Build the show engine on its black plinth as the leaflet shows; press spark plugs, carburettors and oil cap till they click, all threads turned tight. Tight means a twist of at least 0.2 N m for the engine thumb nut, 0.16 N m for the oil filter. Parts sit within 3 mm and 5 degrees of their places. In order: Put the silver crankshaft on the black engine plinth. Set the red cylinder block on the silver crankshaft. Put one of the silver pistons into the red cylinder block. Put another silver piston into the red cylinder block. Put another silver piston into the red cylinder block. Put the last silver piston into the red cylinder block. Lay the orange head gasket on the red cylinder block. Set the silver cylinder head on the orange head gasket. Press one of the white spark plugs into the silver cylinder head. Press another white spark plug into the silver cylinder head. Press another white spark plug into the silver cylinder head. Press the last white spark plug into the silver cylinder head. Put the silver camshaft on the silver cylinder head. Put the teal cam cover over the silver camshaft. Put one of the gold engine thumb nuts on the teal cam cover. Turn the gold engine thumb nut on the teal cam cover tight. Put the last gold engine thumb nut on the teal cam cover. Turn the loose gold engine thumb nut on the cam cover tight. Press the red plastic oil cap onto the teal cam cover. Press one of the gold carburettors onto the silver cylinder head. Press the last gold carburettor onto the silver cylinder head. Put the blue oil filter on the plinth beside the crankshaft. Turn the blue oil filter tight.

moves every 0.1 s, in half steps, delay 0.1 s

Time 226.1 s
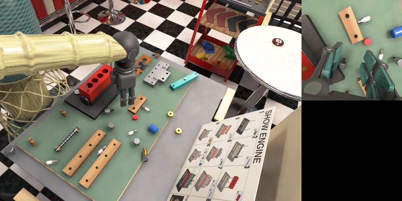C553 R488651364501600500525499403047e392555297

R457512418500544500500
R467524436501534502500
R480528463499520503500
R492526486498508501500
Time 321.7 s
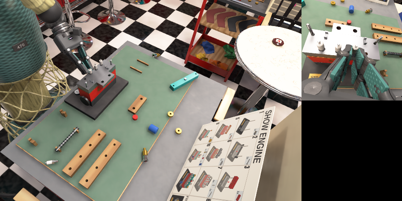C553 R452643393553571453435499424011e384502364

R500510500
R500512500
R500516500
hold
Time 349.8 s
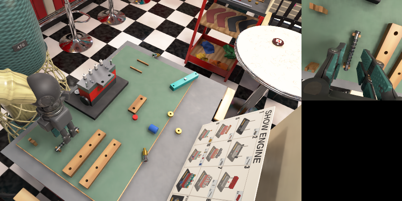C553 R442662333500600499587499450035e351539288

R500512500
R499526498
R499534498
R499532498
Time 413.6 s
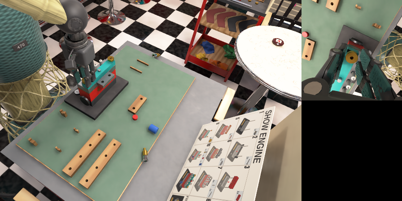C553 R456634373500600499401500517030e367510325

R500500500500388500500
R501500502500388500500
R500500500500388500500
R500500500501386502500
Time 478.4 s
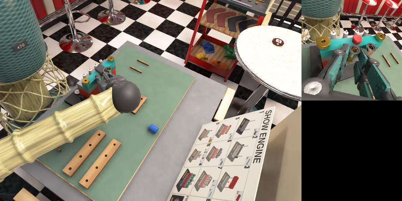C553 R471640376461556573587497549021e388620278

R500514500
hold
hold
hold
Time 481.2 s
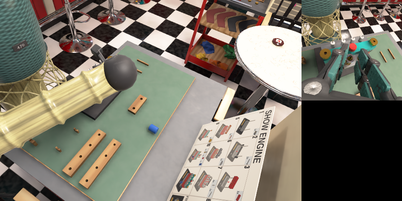C553 R471628376471575559591502542001e387601278

R497502503433522476500
R496502502433522476500
R496502502439522478500
R496502502444520480500
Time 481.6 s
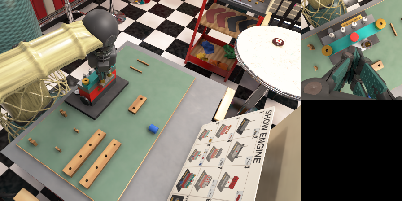C553 R470629377492598520597502525000e386577283

R496508502460512487500e512440529
R498512501477506492500
hold
R500504500
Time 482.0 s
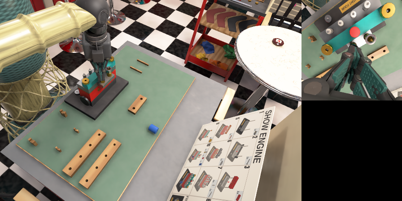C553 R470631377500600500598500519000e388569287

hold
hold
hold
hold
R500504500
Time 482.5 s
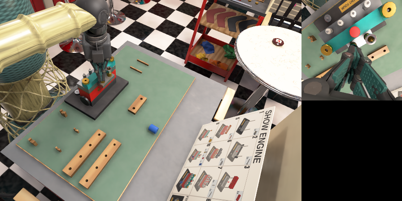C553 R470631377500600500598500519000e388569287

R500510500
R502512499499500498500
R502512499
R500510500
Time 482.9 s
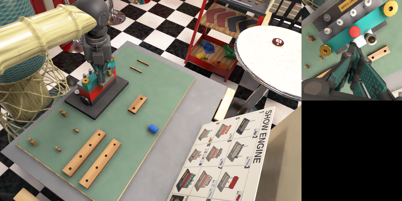C553 R470633377501600500598499519000e388570287

R498514501
R500518500
R500522500
hold
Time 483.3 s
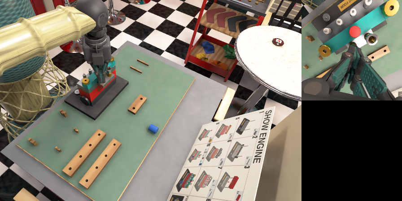C553 R470633377501600500598499519000e388570287

hold
R501512502
R501506502
R501498502
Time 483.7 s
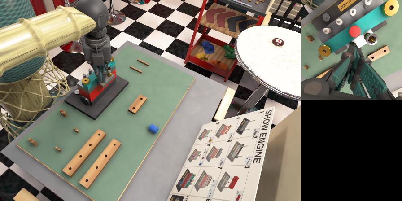C553 R470633377501600500598499519000e388570287

R499492503
R498490501
hold
hold
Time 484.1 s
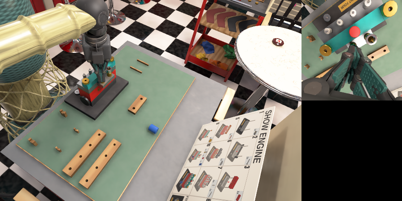C553 R470632377501600500598499519000e388569287

hold
R501488502
R501478502
R500474500
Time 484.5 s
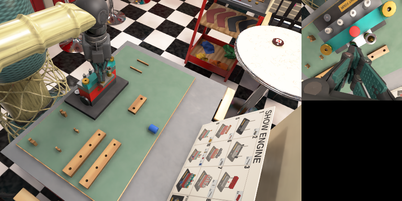C553 R470630377501600500598499519000e388568287

R500478500
R500488500
hold
hold
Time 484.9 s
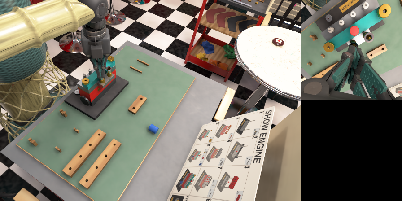C553 R470627377501600500598499519000e387566288

hold
B499500499
B491500489
B477501471
R492494501 B465501457
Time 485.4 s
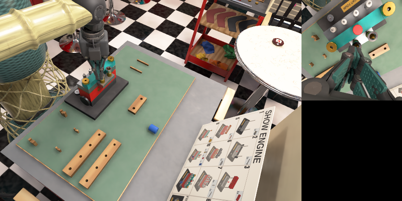C553 R464628373500600500599500514000e376566289

R488492503 B460502454
B463501456
B474501470
B488500487
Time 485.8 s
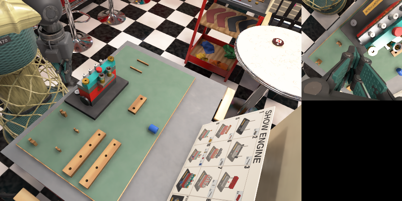C553 R440626368501600500600499502000e344566294

R506504500
hold
hold
hold
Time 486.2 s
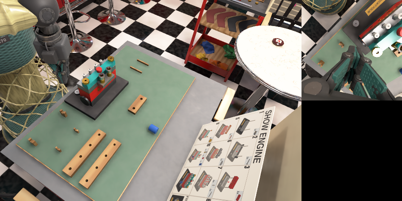C553 R440627368501600500600499502000e344566295

hold
hold
hold
hold
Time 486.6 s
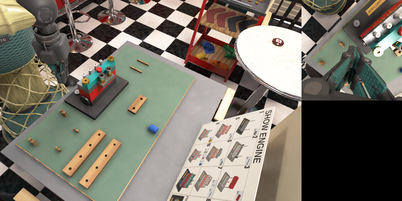C553 R440627368501600500600499502000e343566295

R504484500502504499540
R516472497504512498540
R548484491513538495540
R583506485523564493540
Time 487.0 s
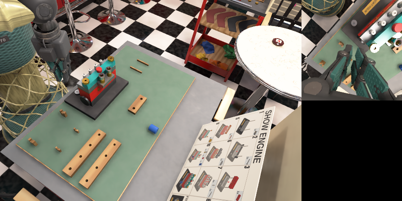C553 R445623367503600504599497488035e344565295

R600524480528578490518
R605530477527582487500
R605532477525582481500e518530497
R605532477523582477500e516526497
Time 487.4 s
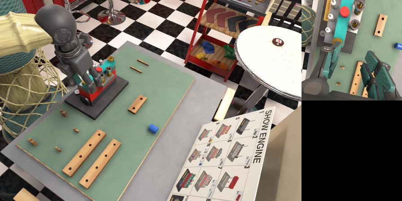C553 R467629362518597518575498434052e349571295

R605534475519582473500e517512504
R605532475514582470500e523496512
R597530479509578470500e531484522
R594528480505574472500e542476532
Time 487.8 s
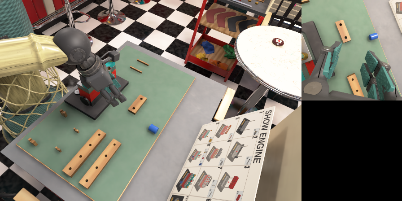C553 R489636357545589509524497403052e355571298

R587526481501570471500e552488535
R585526480497566471500e565500540
R580536479495564474500e574508547
R578554480494564474500e586520555
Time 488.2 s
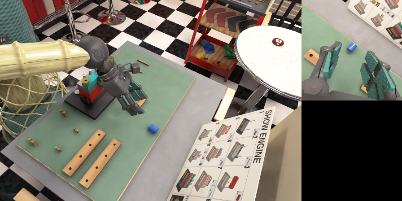C553 R507643352559579483475498403052e369571307

R569568484493556477500e585534553
R548574491493540483500e568546538
R526568494495522489500e544542523
R509550496498510494500
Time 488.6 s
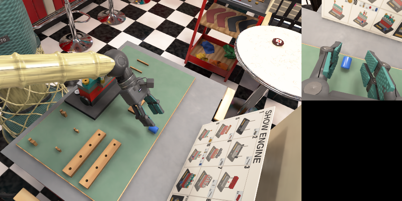C553 R518657349559571462446499416052e383579315

R502530499
R499514503
hold
hold
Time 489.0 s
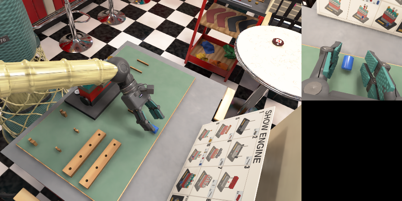C553 R518661349559570461445499416052e385581315

hold
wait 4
R501512502
R503526501
R503534501
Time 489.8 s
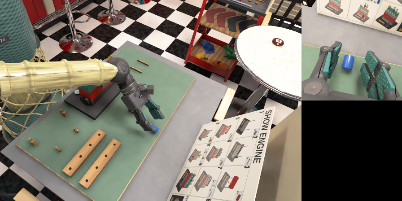C553 R519664350559570461446499416052e385583316

R502534499
R500526500
R498518501
R500508500
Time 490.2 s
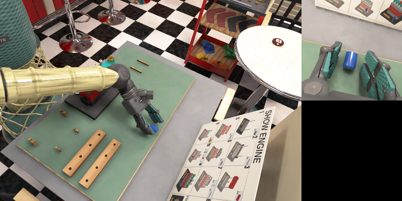C553 R519670349559570461446499416052e386586316

R500502500
hold
R500500500500500500460
R500500500500500500460
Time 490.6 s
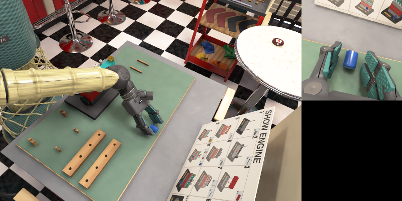C553 R519670349559570461446499416052e387586316

R500500500500500500460
R500498500500500500463
hold
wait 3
R498482501
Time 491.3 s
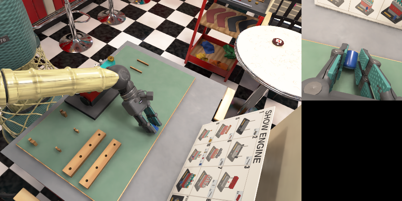C553 R519670349559570461446499416026e386586316

R498458501
R499426503
R497404503
R489392509497494508500
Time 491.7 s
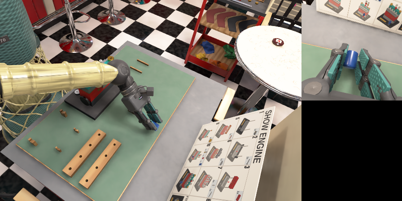C553 R519659349559570461446499416026e384578316

R472392516494486518500
R451404527489476531500
R431422538486466543500
R416444548484458555500e474442511
